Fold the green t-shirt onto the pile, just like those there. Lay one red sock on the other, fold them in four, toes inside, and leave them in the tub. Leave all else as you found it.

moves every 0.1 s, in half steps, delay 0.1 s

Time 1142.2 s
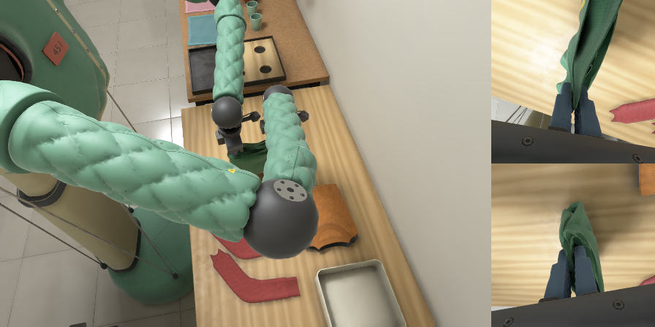C556 R505719419495599509524510404007e498609301 L473719411499599511524511404006e465645529

R511466509 L511466509496500498500
R517472503 L514472503496502498500
R521478499497502500500 L520478501
R527482497 L528484498
R535484497500502500500 L535486497501502499500
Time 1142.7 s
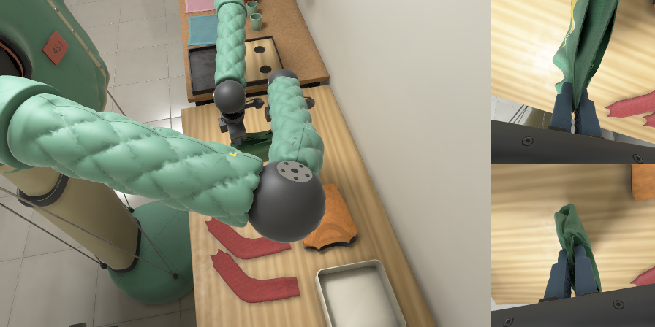C556 R510711422495600506524507403007e500603304 L477710413501600507524507403006e465640533

R544486495 L543484496e516480494
R548486493 L548486496499502499500e514480492
R548488493500502500500 L548488496e513486491
R551490493e504498513 L550490495e515488486
R550492492 L548492493501502499500
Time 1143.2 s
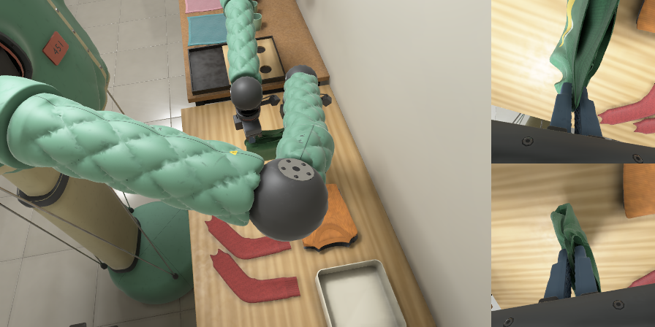C556 R522708421495600506523507403007e500602304 L489707413501600507522507403006e468636532

R547492492499502499500 L546494493
R541496489 L541496492
R539496489501502499500 L540496490500502500500
R540498487 L539496489
R539498486 L539498486501502499500
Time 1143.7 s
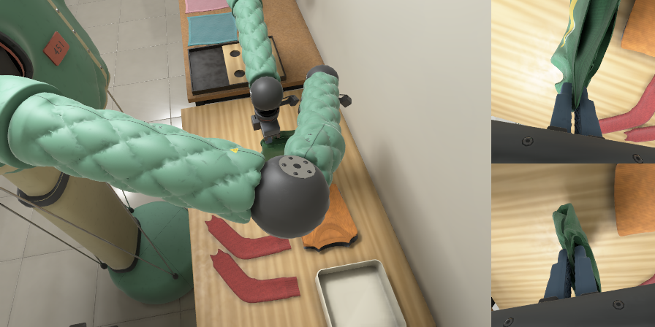C556 R535707418495600506521507403007e500601304 L502707411501600508521508403006e472634527

R539498483501502501500e502510511 L539498486
R537498484 L536498486
R536498483501502499500 L533498486501502499500
R530498486 L530498486503502500500e518494467
R527498485 L527498485e517494468
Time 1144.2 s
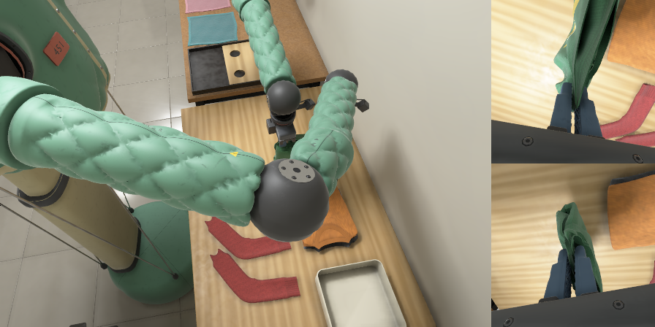C556 R546707414495600508520509402007e500602303 L512707407502600509520509402006e475633521

R525498485 L525500485
R522498485501502499500 L522500488
R519498488 L519498491
R516500491 L514498492501502499500
R512500495500500500500 L512500492
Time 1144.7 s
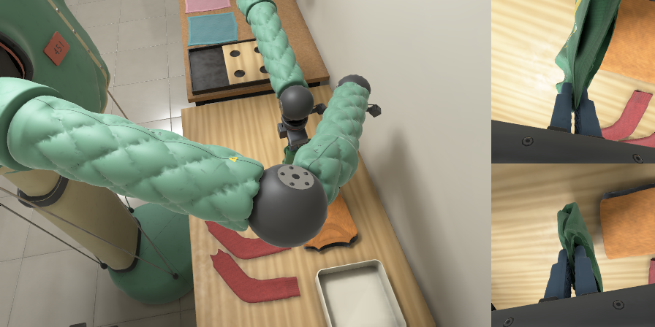C556 R553708410495599509519510402007e499603302 L520707403501599510519510402006e478632516

R509498495 L510500493
R507498496 L507498496
hold
hold
hold
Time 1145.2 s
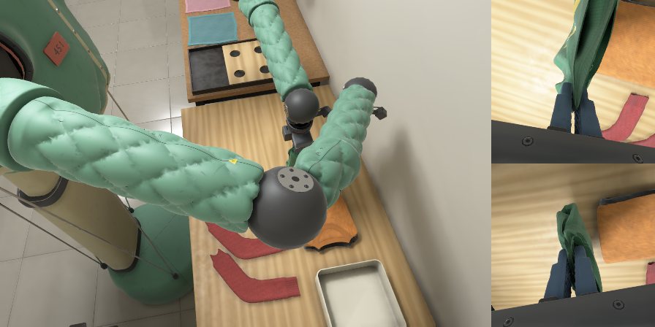C556 R556708408495599509519510402007e499603302 L523708402502599511519510402006e480632513

hold
hold
hold
hold
hold
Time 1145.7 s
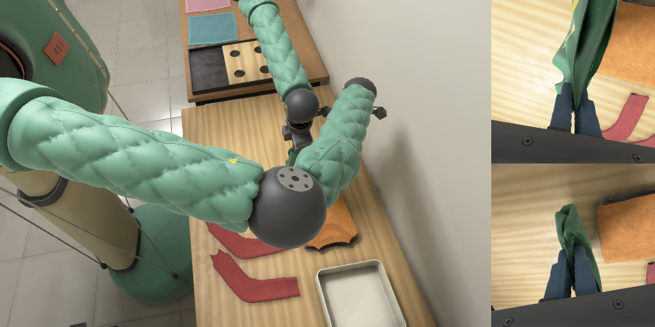C556 R556708408495599509519510402007e499603302 L522708402502599511519510402006e480632513

hold
hold
hold
hold
hold
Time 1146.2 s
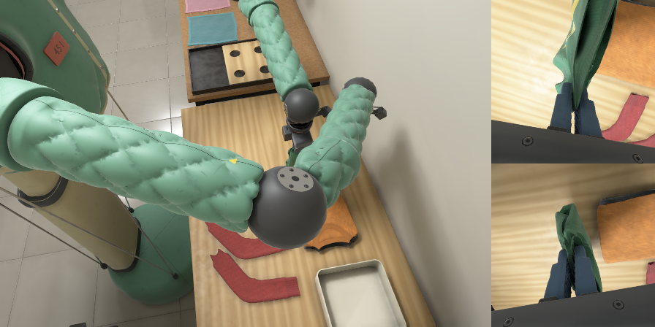C556 R556708408495599509519510402007e499603302 L522708402502599511519510402006e480632513

R499496496501500501500 L499498496
R499498490 L499498493501500501500
R499498487 L499498487
R498498486501500499500 L498498483503500500500
R499500482503500500500e497508497 L498500480
